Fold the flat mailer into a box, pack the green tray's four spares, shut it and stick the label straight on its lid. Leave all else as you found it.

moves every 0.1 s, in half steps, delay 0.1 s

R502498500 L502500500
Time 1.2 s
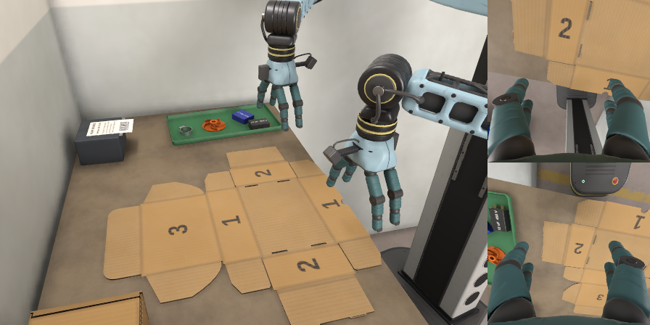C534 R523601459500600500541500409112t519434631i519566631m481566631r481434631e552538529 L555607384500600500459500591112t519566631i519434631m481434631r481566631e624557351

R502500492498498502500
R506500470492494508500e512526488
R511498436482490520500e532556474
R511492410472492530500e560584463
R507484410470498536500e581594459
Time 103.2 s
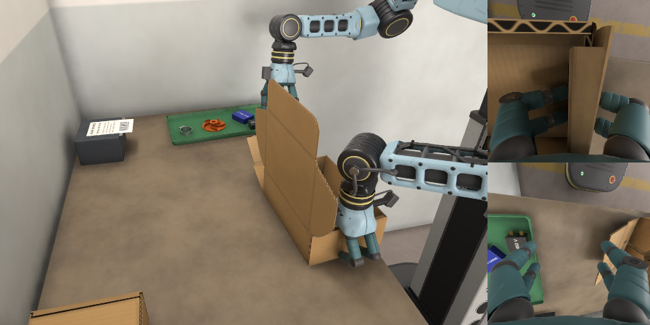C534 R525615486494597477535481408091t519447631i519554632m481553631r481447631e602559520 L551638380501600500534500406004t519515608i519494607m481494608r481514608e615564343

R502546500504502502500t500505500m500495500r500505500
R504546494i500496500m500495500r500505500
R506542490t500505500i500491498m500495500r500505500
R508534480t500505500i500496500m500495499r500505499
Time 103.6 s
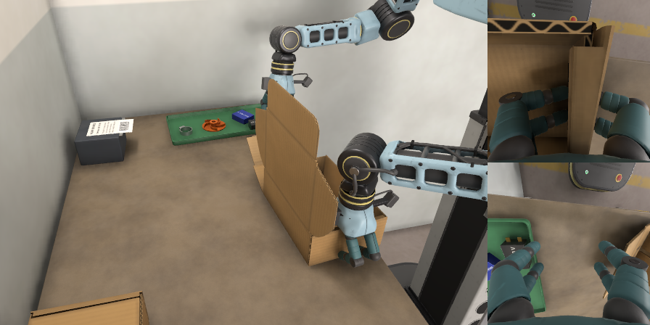C534 R525623486492598479534483408082t519452631i519550631m481548631r481452631e602560519 L551638380501600500534500406004t519515608i519494607m481494608r481514608e615563343

R512524470496498500500t500505498i500496500m500496498r500504498
R516508462476496492500t500505500i500492500m500492500r500508500
R517492458452492483500t500511500i500481499m500482499r500518499e492506488
R517482452432490477500t500500499i500498498m500500499r500500499e480508484
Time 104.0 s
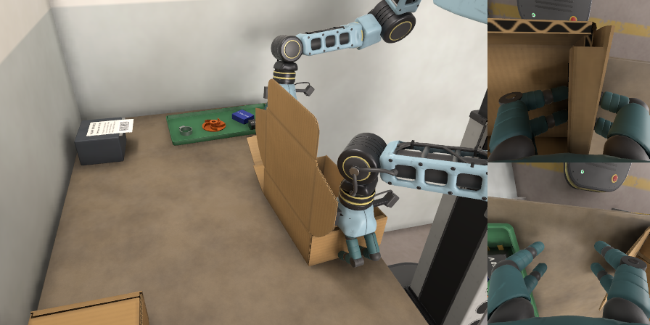C534 R526626481495596473535476409068t519458630i519543631m481541630r481459630e602561517 L551638380501600500534500406004t519515608i519494607m481494608r481514608e615563343

R515478444424488475500e472512478
R509472436428490477500
R503468434440492481500
R499464434460494488500
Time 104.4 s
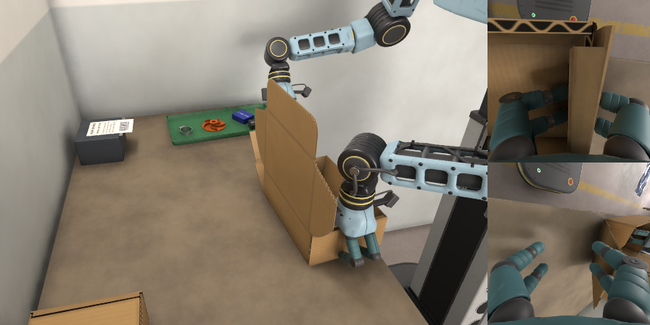C534 R529623471510578438534439428068t519458629i519542629m481541629r481459629e598563514 L551638380501600500534500406004t519515608i519494607m481494608r481514608e615563343

R497462436
R497462436 Lt500497498r500491493
R497464434496500498500
R499468428490500492500
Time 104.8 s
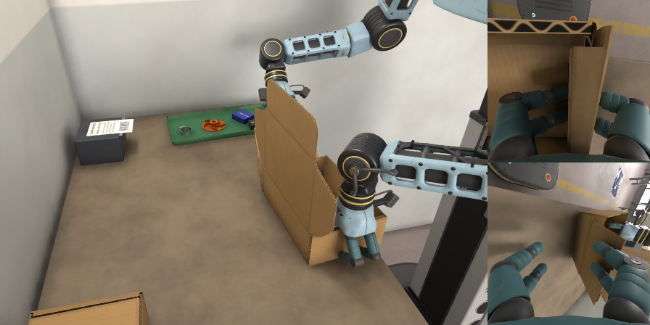C534 R528617461514569429532429438069t519457629i519543629m481542629r481458629e595564510 L551638380501600500534500406004t519515608i519494607m481494608r481514608e615564343

R501472422480498484500
R507484424472496480500m500501500
R513496430468496482500
R519506436466496486500
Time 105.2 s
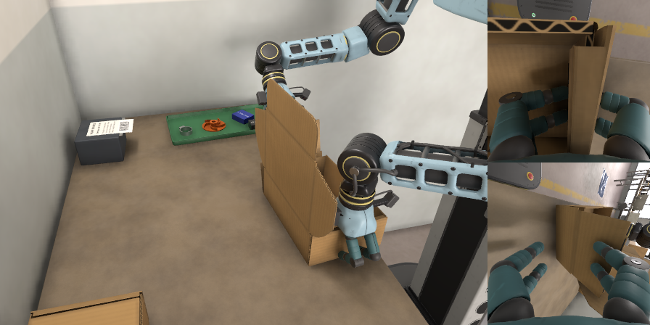C534 R528613448521559422527420446069t519457629i519542629m481542629r481458629e592566505 L551638380501600500534500406004t519515608i519494607m481494608r481514608e615564343

R521508440468498490500
R521510448478498494500
R519510454
R517510458i500501500
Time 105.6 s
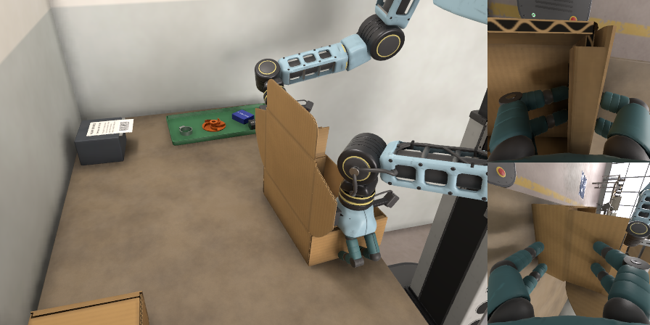C534 R532614439525545414522411460069t519457629i519543629m481543629r481458629e590567498 L551638380501600500534500406004t519515608i519494607m481494608r481514608e615564343

R514510460502500502500
R512510468516502504500
R510510474528504508500
R508510480538504512500
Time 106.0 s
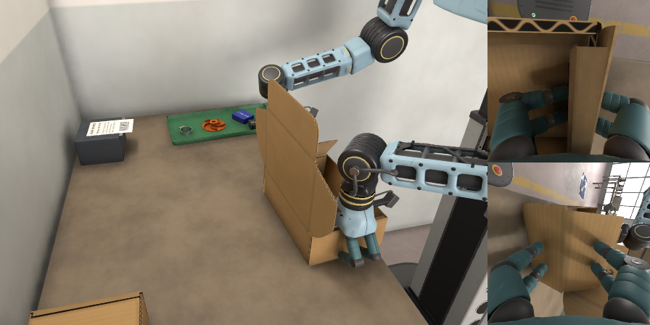C534 R534616433525548416523412458069t519457629i519543629m481543629r481458629e591568496 L551638380501600501534500406004t519515608i519494607m481494608r481514608e615564343

R508510482540504514500e524502498
R506512484538504514500
R506514486536504514500
R504516488536504512500
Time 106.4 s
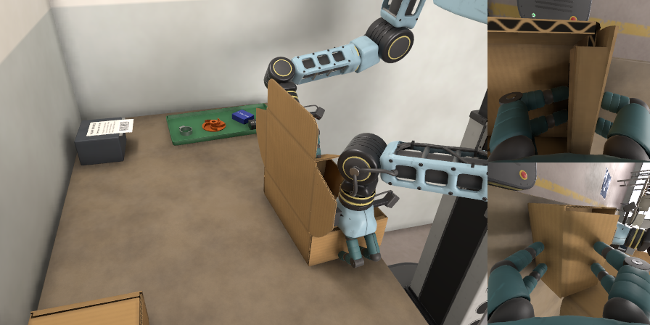C534 R535618431519566427528425440070t519457629i519543629m481543629r481457629e595568496 L551638380501600501534500406004t519515608i519494607m481494608r481514608e615563343

R506518488534504512500t500502495i500496493m500496493r500504493
R504518488534504512500t500505491i500495491m500495491r500505491
R504518488534504512500t500505491i500494491m500495491r500505491
R504518492534504510500t500505493i500500503m500495493r500505493
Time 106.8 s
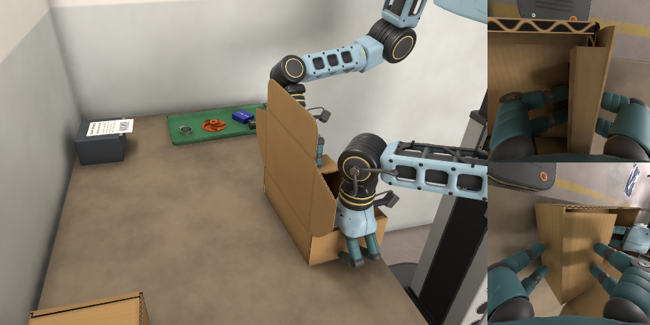C534 R535621429513580441531441426064t519461623i519542623m481539623r481462623e596568495 L551638380501600501534500406004t519515608i519494607m481494608r481514608e615563343

R502518494536504510500t500506494m500494494r500506494
R502518496536504508500t500507494m500493494r500507494
R502518496536502508500t500507494m500493494r500507494
R502520500536502508500t500505495m500495495r500505495
